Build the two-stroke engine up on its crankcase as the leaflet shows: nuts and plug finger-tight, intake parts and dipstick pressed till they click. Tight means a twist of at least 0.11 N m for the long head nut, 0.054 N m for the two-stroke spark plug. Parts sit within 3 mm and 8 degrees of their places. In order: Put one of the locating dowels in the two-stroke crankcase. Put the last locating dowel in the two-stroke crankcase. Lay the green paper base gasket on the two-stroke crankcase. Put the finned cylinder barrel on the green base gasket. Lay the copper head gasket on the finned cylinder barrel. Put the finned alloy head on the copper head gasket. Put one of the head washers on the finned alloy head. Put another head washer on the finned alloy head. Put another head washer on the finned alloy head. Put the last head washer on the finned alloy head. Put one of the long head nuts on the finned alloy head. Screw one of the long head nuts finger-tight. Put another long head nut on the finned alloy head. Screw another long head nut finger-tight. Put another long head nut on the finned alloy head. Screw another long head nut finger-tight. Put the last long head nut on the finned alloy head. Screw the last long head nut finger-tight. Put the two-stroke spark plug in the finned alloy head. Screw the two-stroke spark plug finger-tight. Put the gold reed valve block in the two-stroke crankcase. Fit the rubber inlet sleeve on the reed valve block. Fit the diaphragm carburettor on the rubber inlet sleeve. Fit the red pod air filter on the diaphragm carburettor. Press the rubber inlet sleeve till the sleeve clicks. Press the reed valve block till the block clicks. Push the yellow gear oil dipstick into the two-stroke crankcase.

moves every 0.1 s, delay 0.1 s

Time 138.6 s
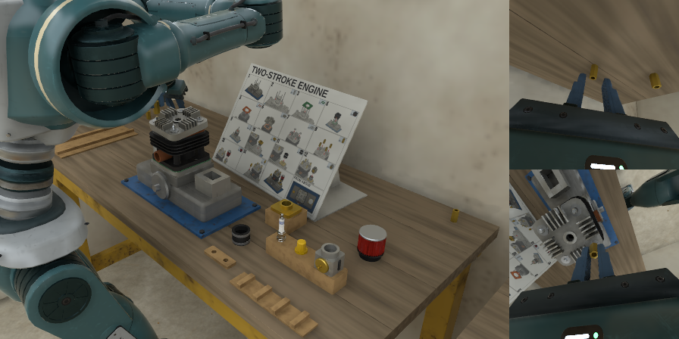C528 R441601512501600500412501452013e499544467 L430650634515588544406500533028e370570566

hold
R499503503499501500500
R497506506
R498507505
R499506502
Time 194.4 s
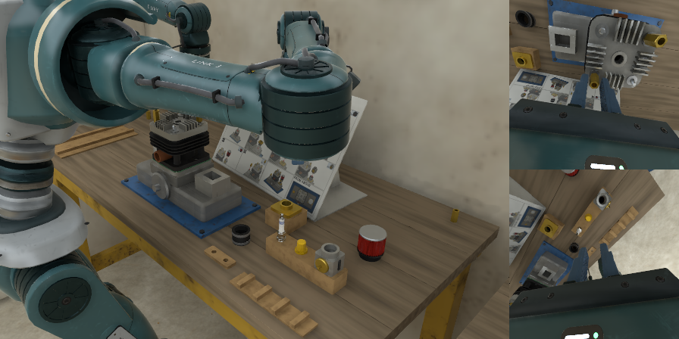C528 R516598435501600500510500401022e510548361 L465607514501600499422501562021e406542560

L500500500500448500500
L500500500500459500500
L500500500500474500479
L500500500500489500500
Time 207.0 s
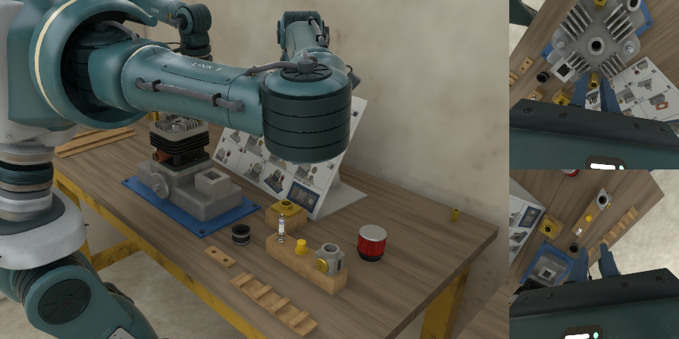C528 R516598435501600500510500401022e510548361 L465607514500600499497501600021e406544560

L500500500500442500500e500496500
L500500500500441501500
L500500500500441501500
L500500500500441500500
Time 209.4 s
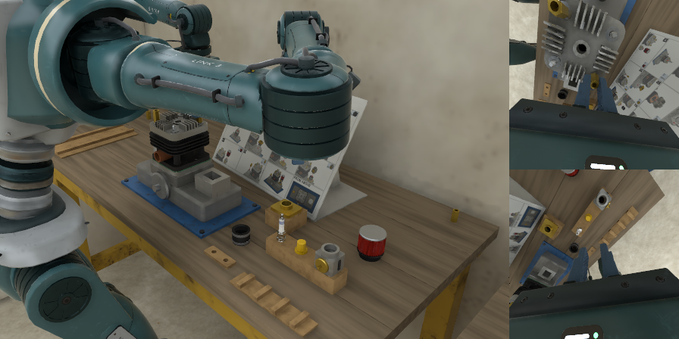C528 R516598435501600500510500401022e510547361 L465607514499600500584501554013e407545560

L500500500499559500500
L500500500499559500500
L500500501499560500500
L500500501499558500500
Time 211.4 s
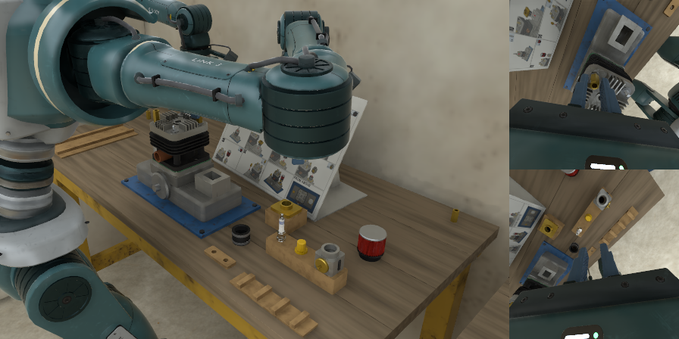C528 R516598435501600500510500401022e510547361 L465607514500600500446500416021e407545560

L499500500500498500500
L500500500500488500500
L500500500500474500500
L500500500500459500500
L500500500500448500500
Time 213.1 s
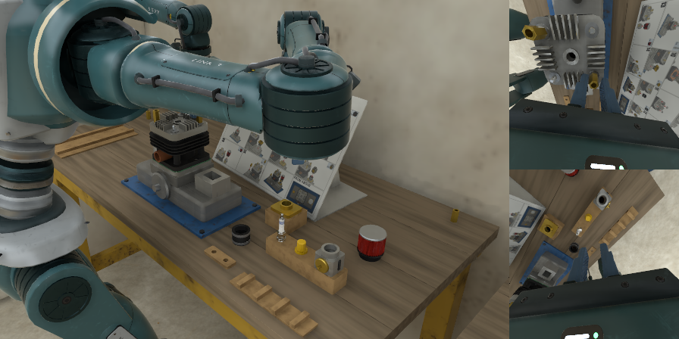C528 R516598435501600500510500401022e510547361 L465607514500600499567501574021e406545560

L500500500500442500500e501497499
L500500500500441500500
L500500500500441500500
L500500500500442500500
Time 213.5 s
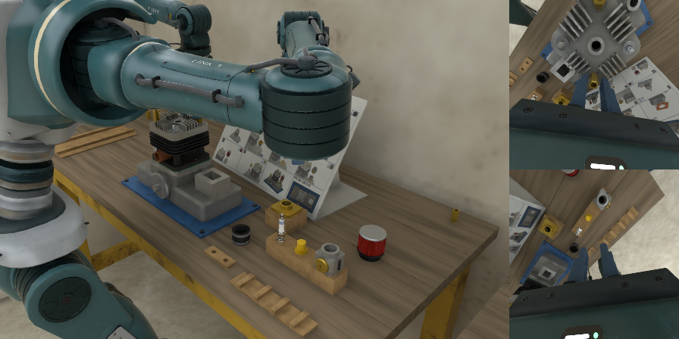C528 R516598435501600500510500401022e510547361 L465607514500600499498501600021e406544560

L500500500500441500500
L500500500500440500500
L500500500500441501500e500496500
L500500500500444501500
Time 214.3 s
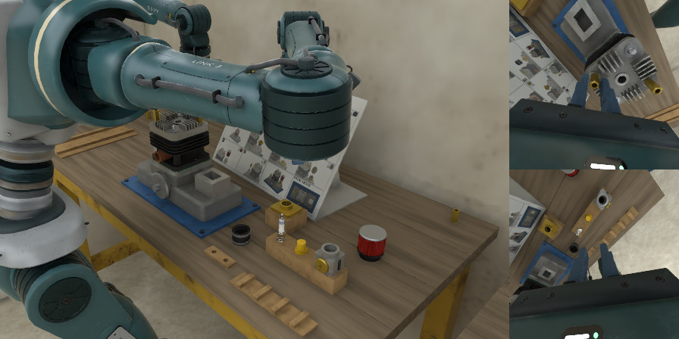C528 R516598435501600500510500401022e510547361 L465607514500600500400500506014e406543560

hold
L500500499500502500500
L500500499500512500500
L500500499500525500500
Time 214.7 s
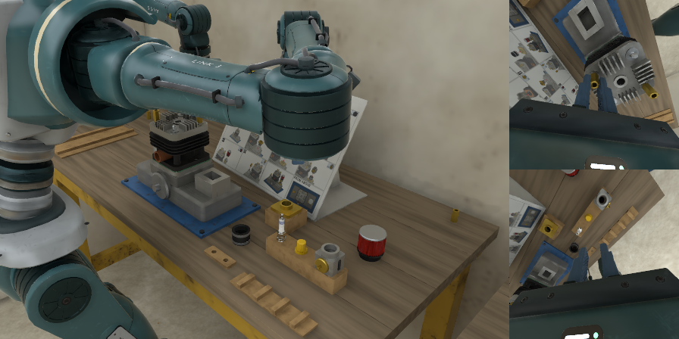C528 R516598435501600500510500401022e510547361 L465607514500600500400500507013e406543560

L500500499500541500500
L500500499500553500500
L500500499499558500500
L500500499499559500500e500500500
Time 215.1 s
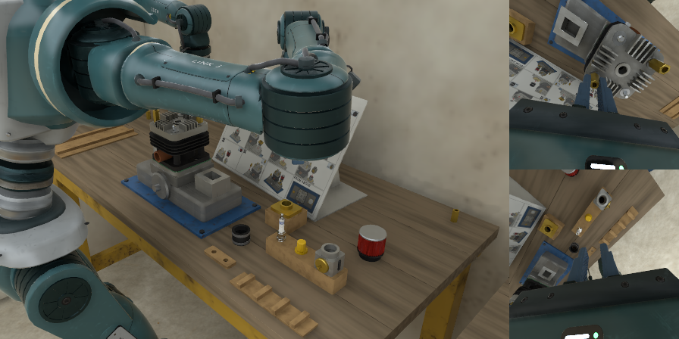C528 R516598435501600500510500401022e510547361 L465607514500600500424500565013e406544560

L500500499499559500500
L500500500499559500500
L500500500499559500500
L499500500499559500500
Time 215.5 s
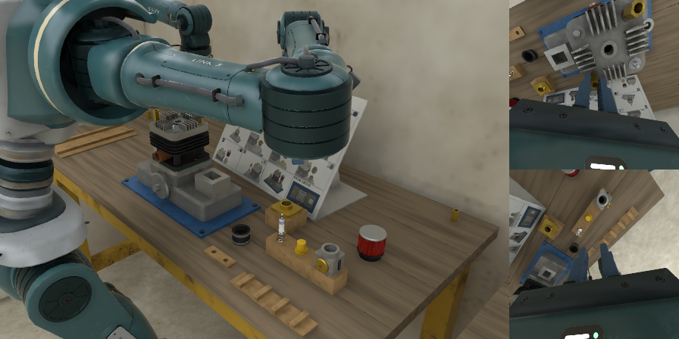C528 R516598435501600500510500401022e510547361 L465608514500600499502501600013e407545560

L499500500499559500500e498498501
L500500500499559500500
L500500500500559500500
L500500501500559500500
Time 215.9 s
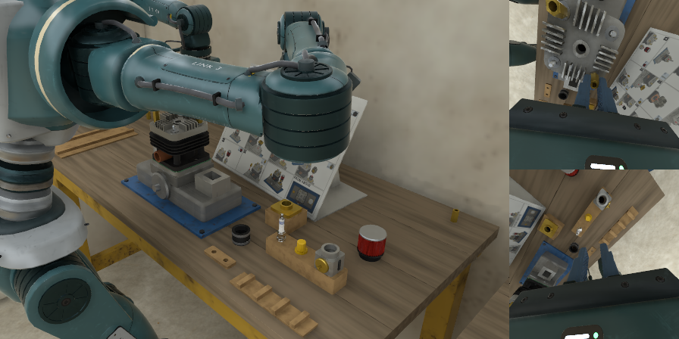C528 R516598435501600501510500401022e510548361 L465608513499600500578501562013e407545560

L500500501499559500500
L500500501499558500500
L500500501500559500500e500497500
L500500501500560499500
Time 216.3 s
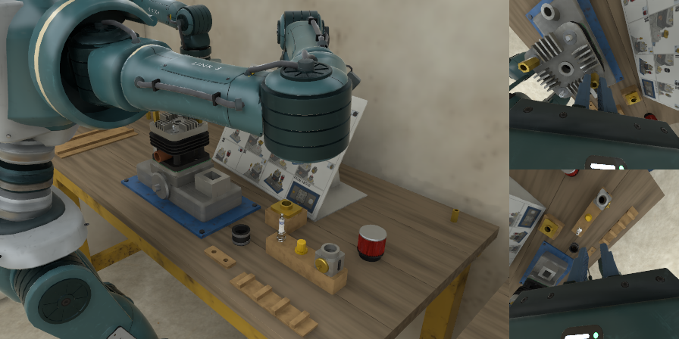C528 R516598435501600500510500401022e510548361 L465608513499600500595501469013e407545560

L501500501500559499500
L501500501500559500500
L501500501500559500500
L501500501500558500500
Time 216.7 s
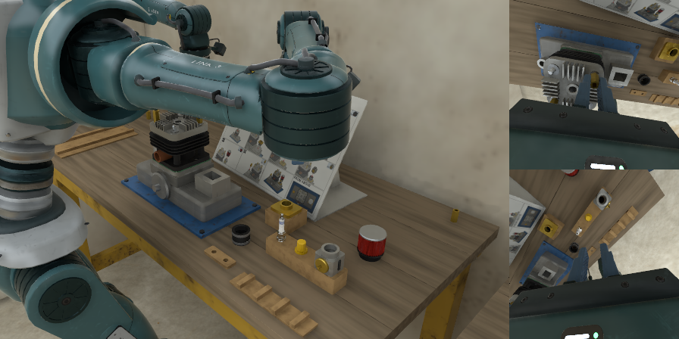C528 R515598435501600500510500401022e510547361 L464608514499600500548500412013e407546560

L501500500500547499500
L500500500500534500500
L499500500500520500500
hold
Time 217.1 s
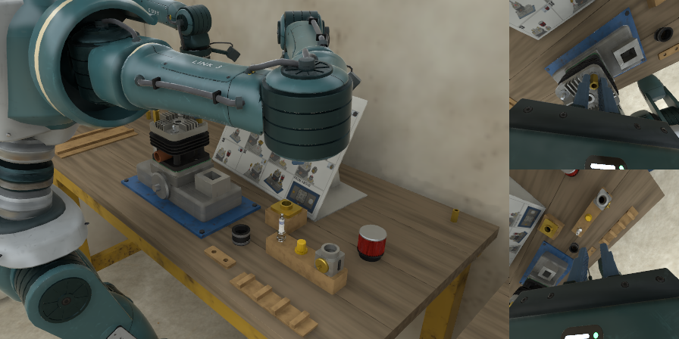C528 R516598435501600500510500401022e510547361 L465608514500600500488500401015e407546560

hold
hold
hold
L500500500500500500514
L500500500500500500506
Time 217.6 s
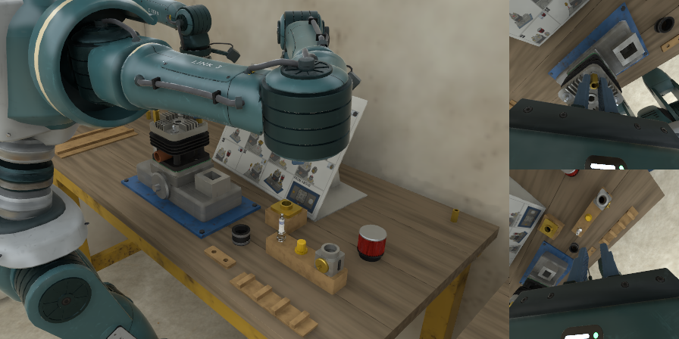C528 R516598435501600500510500401022e510547361 L465608514500600500486500401017e406546560

hold
hold
L500500500
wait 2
L500491500e499490500
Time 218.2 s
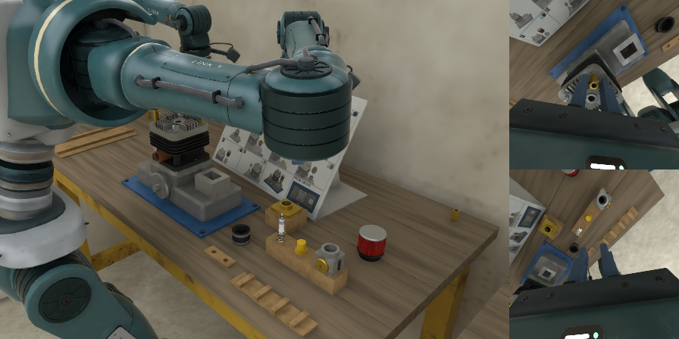C528 R516598435501600500510500401022e510547361 L465607514500600500486500401021e406546560

L499482502500499500500e497487501
L496481508500491501500
L492488516500481502500
L488495525500472503500
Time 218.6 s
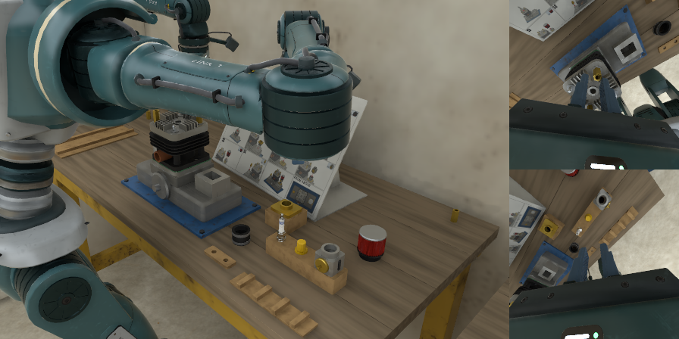C528 R516598435501600500510500401022e510547361 L463601517499600500499500400021e403542561

L484500531500465504507
L482504534499462504500
L482506533498462504500
L482508534498461503500
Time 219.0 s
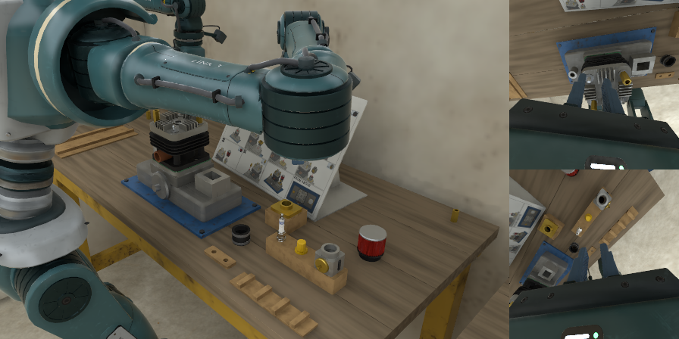C528 R516598435501600500510500401022e510547361 L456602531494600496551500414028e392543566

L483509535498461503500
L483510534497462503500e469502506
L482510535496461502500
L483510534497462501500
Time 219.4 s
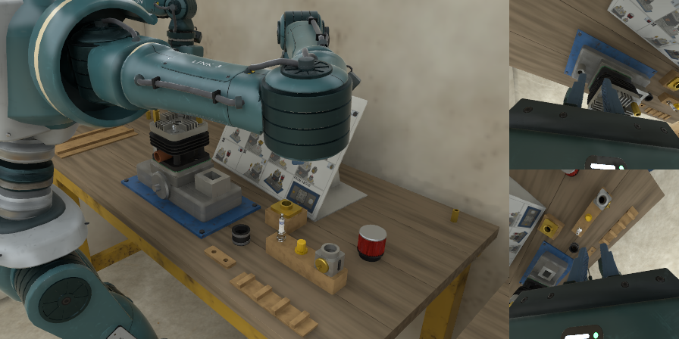C528 R516598435501600500510500401022e510547361 L448606546495599488590500457028e378545569

L483511534496462501500
L483512534496461501500
L483511535496461500500
L482512535496461500500
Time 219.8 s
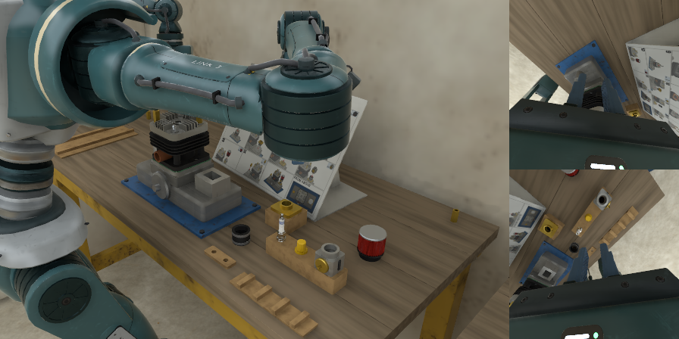C528 R516598435501600500510500401022e510547361 L439612562504598481598500520028e364548569

L483512534496462499500
L483513535497461498500
L483513535497461498500e474501495
L482513535497461497500
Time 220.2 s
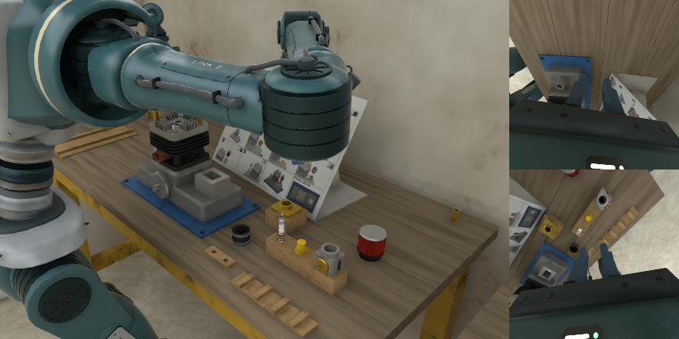C528 R516598435501600500510500401022e510547361 L432617576516597481575500566028e352550567

L483513535498462497500
L483514535498462497500
L483514535498462496500
L483514535499462496500
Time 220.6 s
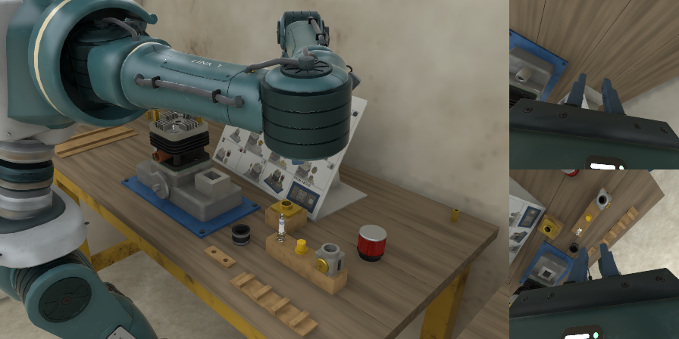C528 R516598435501600500510500401022e510547361 L425623591529595491528501596028e344552564

L482516536500461496500
L483516536500461496500
L483516535501461496500
L482516536501460497500
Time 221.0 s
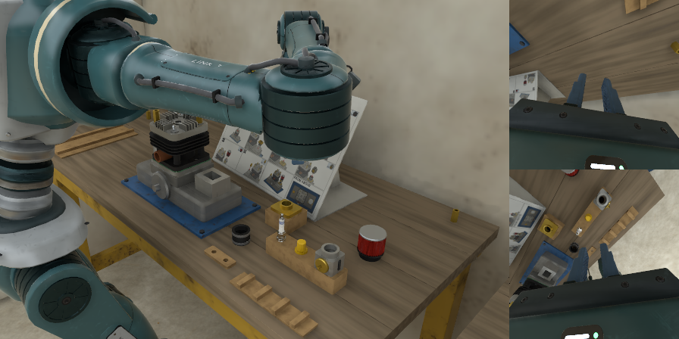C528 R516598435501600500510500401022e510547361 L417630606534593510470500595028e339553562

L482516536502461496500
L483517536502461497500e507502503
L483518537503461497500e512502505
L484518538503461498500
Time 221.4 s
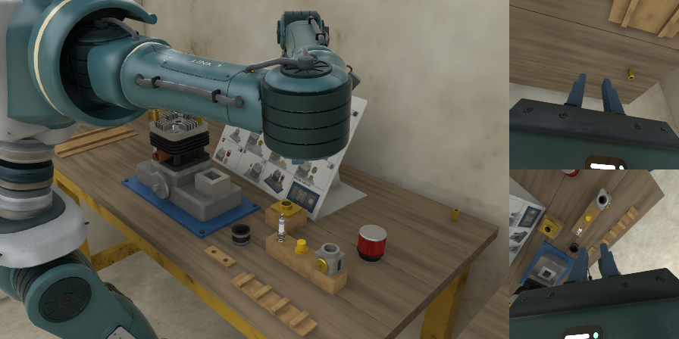C528 R516598435501600500510500401022e510547361 L409637622526591532422500563028e341555563

L483521537503462498500
L485521536504464499500
L487520532504470499500
L492517524502479500500
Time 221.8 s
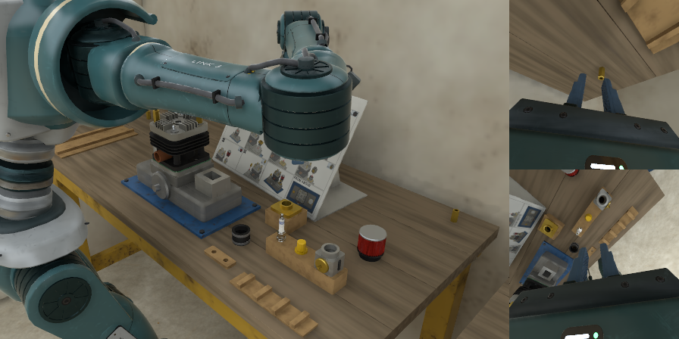C528 R516598435501600500510500401022e510547361 L402646637508589545401501516028e352560566

L496513514501488500500
L499507506
L499502502
hold
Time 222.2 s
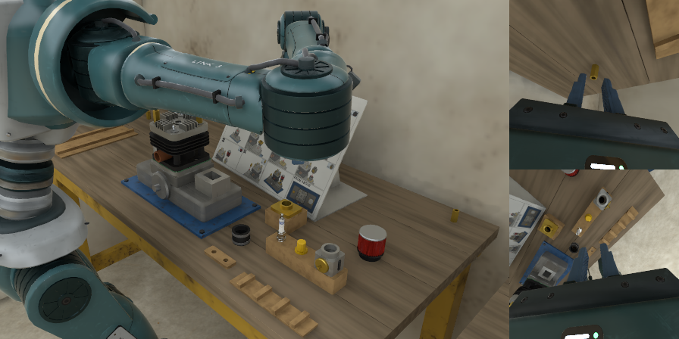C528 R516598435501600500510500401022e510547361 L401649641503588547400501506028e357563566

hold
L500507503
L500514507
L501517509
L501516509
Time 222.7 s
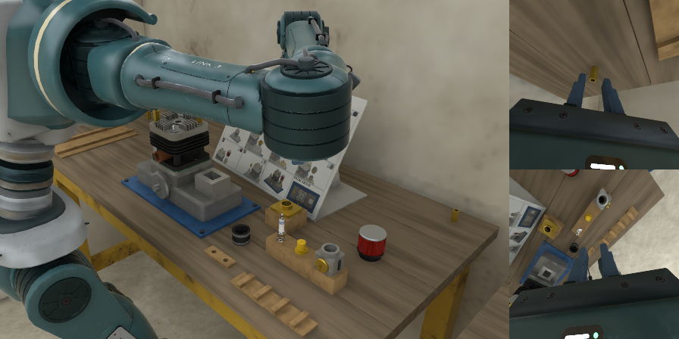C528 R516598435501600500510500401022e510547361 L401653643503588547400501506028e361566566

L501511506
hold
L500501501
L500500501501501500472
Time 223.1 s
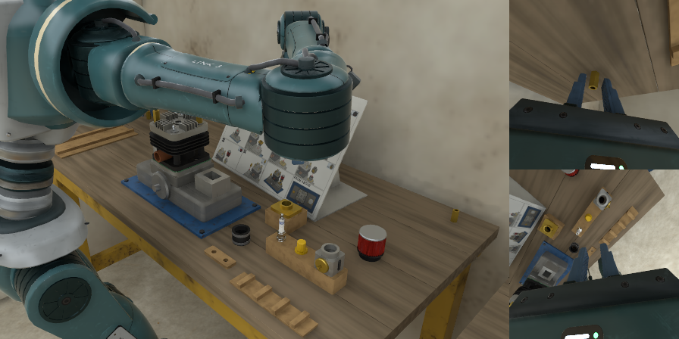C528 R516598435501600500510500401022e510547361 L401657644503588546400501506028e364569566

hold
L500500500500500500500
hold
hold
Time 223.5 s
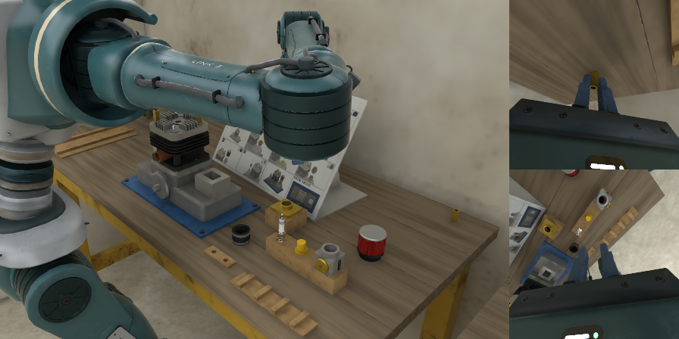C528 R516598435501600500510500401022e510547361 L401657645504588547400501506013e364569566

hold
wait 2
L500490499
L501480495
L505471484
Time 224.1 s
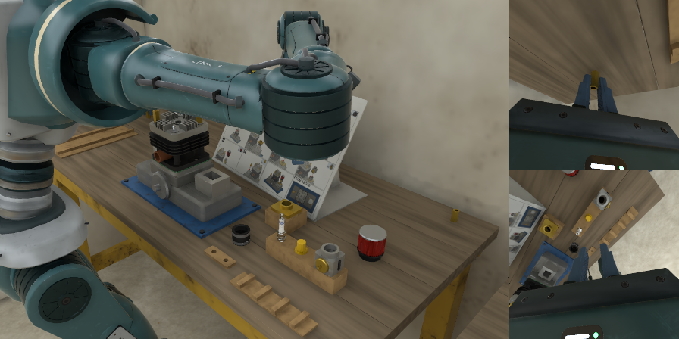C528 R516598435501600500510500401022e510547361 L402652643503588547400501506013e361566566

L509468470
L513466458
L515467451499499500500e475478497
L517468449
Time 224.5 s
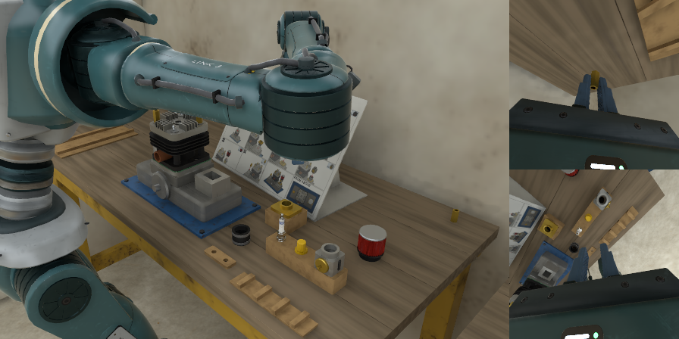C528 R515598435501600500510500401022e510547361 L407639628504588548400501506013e349556566

L518469447
L518470446
L517472447
L517473445
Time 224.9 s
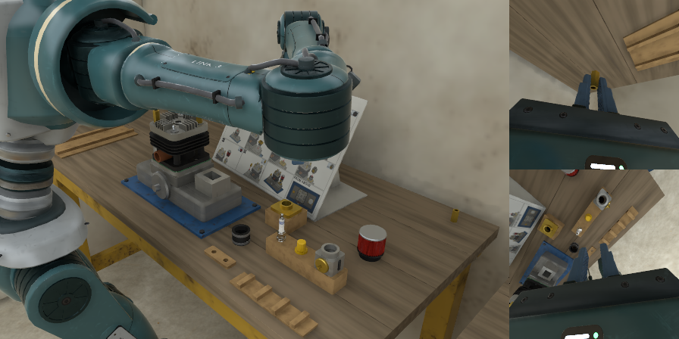C528 R516598435501600500510500401022e510547361 L414626605504588547400501506013e344552564

L518473445
L519474445e514493505
L519475445e520491507
L518476443499499501500
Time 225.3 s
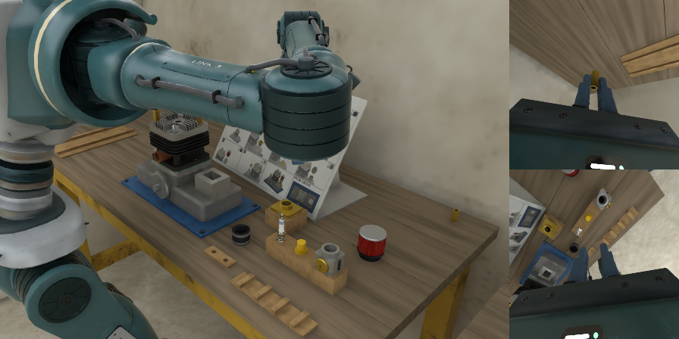C528 R516598435501600500510500401022e510548361 L424613579504588548400502505013e348550566

L518477443
L519477444
L519478444
L519480443
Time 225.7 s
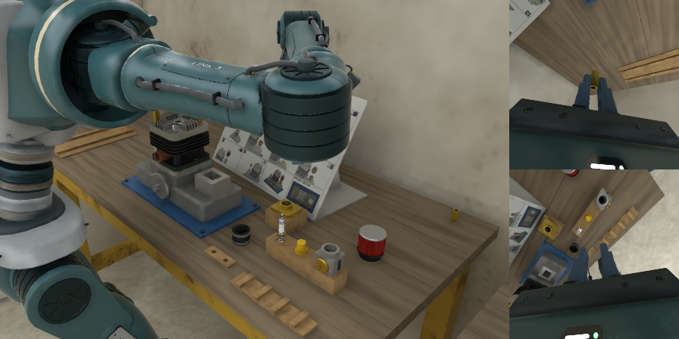C528 R516598435501600500510500401022e510548361 L431604558504588547400502505013e364547569

L519481442e562483497
L519482443e565466490
L518483443500499501500e567456481
L519486442e567455471
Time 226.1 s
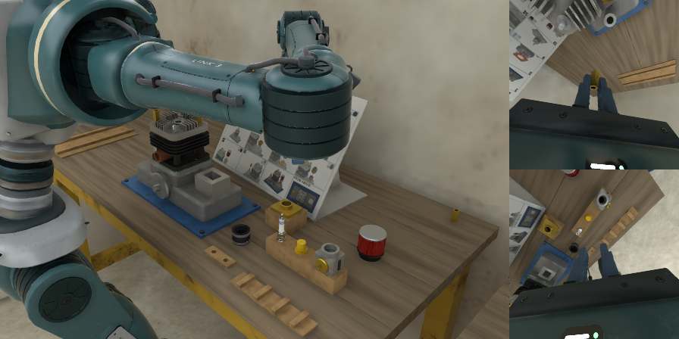C528 R516598435501600500510500401022e510547361 L439596533504588547400502504013e391535565

L519489441500499500500e564463463
L519494441e559470457
L519500444e553483456
L516510453
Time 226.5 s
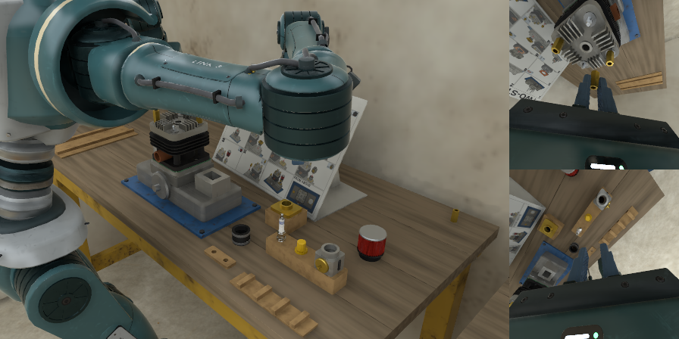C528 R516598435501600500510500401022e510547361 L448593509503588548400502504013e417522548

L512518463
L507520479
L504517491
L501510498500500500500
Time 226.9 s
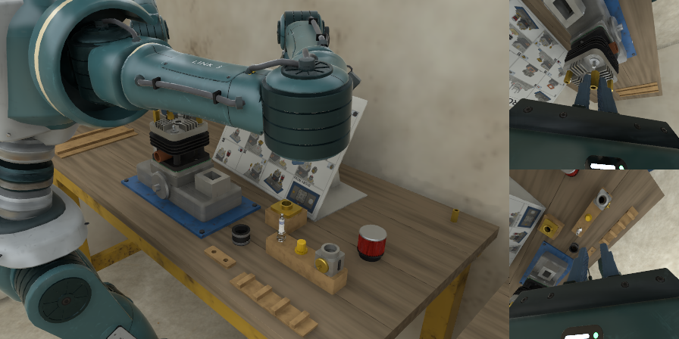C528 R516598435501600500510500401022e510547361 L451601498503588547400502504013e427527539

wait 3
L500500500
hold
hold
L502502505
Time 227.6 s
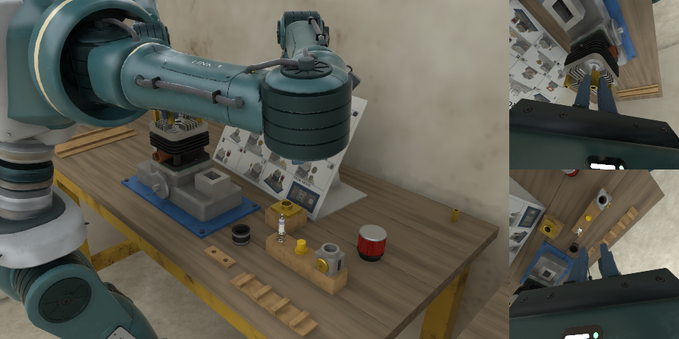C528 R516598435501600500510500401022e510547361 L451602498503588547400502504013e428527539

L503504510
L502505509
L501505503
L500505500
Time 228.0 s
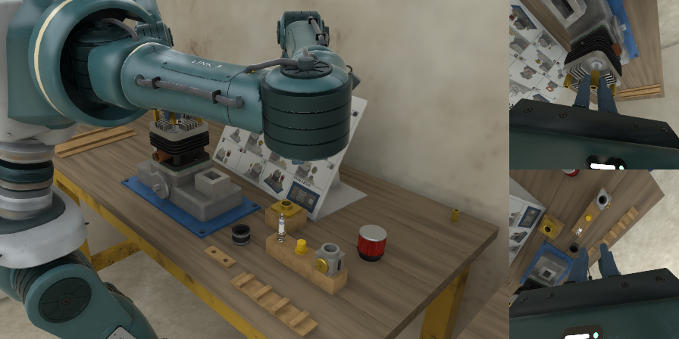C528 R516598435501600500510500401022e510547361 L452604501503588547400502504013e427528541

L500506500
L500506500
L500506500
hold
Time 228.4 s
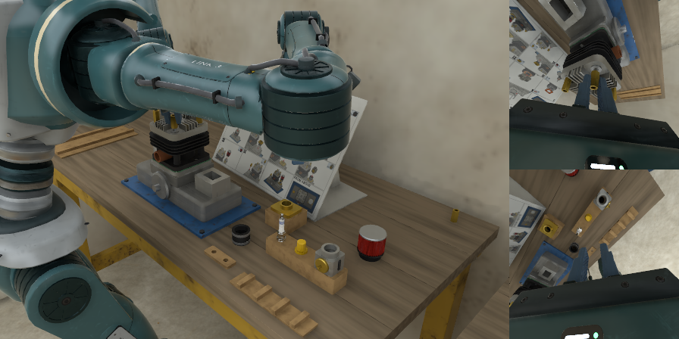C528 R516598435501600500510500401022e510547361 L452606501503588547400501504013e427530540

hold
L500501500500500500514
L500501500500500500508
hold
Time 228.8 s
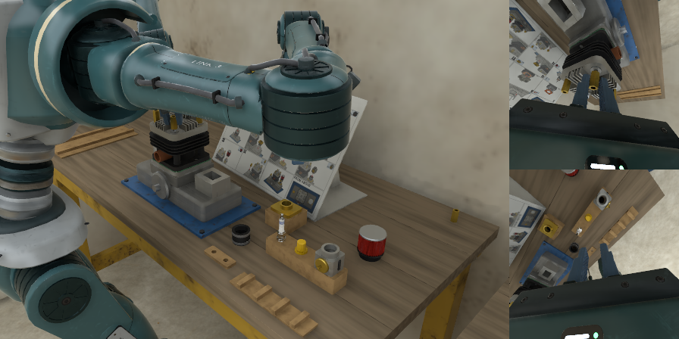C528 R516598435501600500510500401022e510547361 L452606501503588547400501504022e428530540

hold
L500500500499500500500
L500500500494500500500
L500500500488500500500
L500500499483500501500
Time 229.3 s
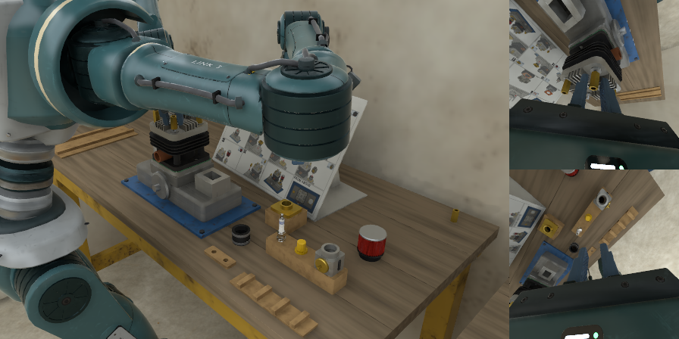C528 R516598435501600500510500401022e510547361 L452606501503591542400502504021e424531545

L500500499480500502500
L501500499478500502500
L500499499479499501500
L500499499483499501500
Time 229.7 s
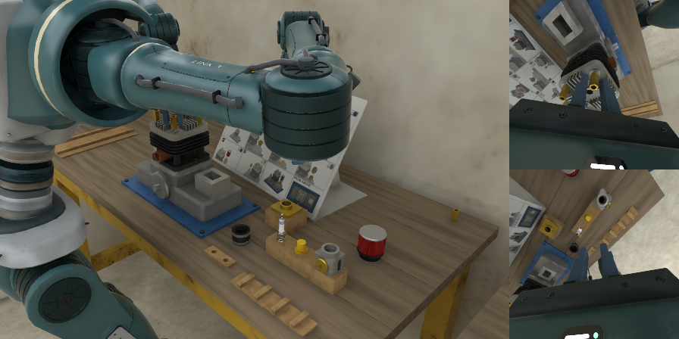C528 R516598435501600500510500401022e510547361 L452606501501599514400500503021e411537556

L500500499488500501479
L500500500494500500500
L500500500498500500500
hold
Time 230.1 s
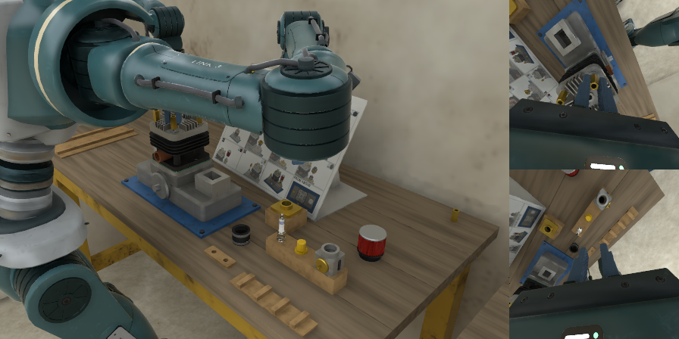C528 R516598435501600500510500401022e510547361 L452606501500600499400500503013e407540559

hold
hold
L501500500500512500500
L501500500500525500500
L501500500500540499500e500500500
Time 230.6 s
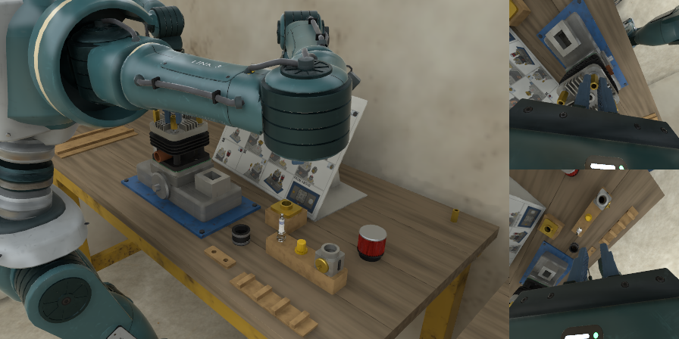C528 R515598435501600500510500401022e510547361 L452606501500600499401500515013e407540559

L501500500500551499500
L501500500500556499500
L501500500499557499500
L502500500499558499500e500499499
